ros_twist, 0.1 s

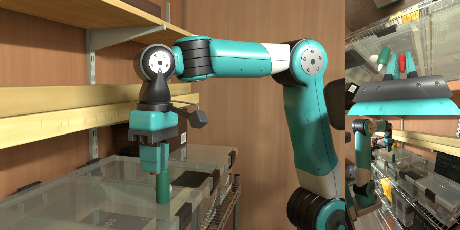R 536 144 256, 1 1 -100, 13 99 1, 17. Camera 295 678 413, 35 -93 -11, -93 -36 0

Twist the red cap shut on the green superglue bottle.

twist: {linear: {x: 0.030, y: -0.166, z: 0.046}, angular: {x: -0.03, y: -0.03, z: 0.96}}
gripper: {position: 0.000}
